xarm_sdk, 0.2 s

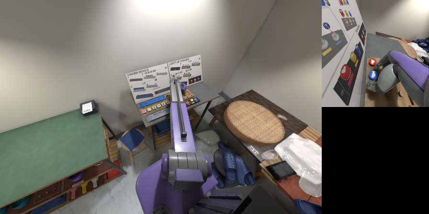R 676 -535 25, 31 -16 -94, -47 -88 0, 20, tips 15 21 122, 15 75 123, 7 36 87, -9 31 78, -18 32 70. Base. Head -31 50. Camera 22 129 814, 54 -33 -77, -52 -85 0
arm.set_servo_cartesian([675.5, -535.4, 24.7, -180.0, -20.3, -27.9])
arm.set_gripper_position(180)
arm.move_thumb(15.0, 20.9, 121.9)
arm.move_index(15.4, 75.0, 122.8)
arm.move_middle(6.6, 36.2, 86.8)
arm.move_ring(-8.6, 31.3, 77.9)
arm.move_little(-18.5, 32.3, 70.2)
base.move(0.0, 0.0, 0.0)
head.move(-31.5, 50.3)

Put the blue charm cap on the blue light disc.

arm.set_servo_cartesian([675.3, -535.3, 21.9, -180.0, -20.3, -27.9])
arm.set_gripper_position(182)
arm.move_thumb(15.1, 20.2, 121.5)
arm.move_index(15.3, 75.6, 122.8)
arm.move_middle(6.6, 36.3, 87.0)
arm.move_ring(-8.7, 31.2, 77.5)
arm.move_little(-18.2, 32.6, 70.7)
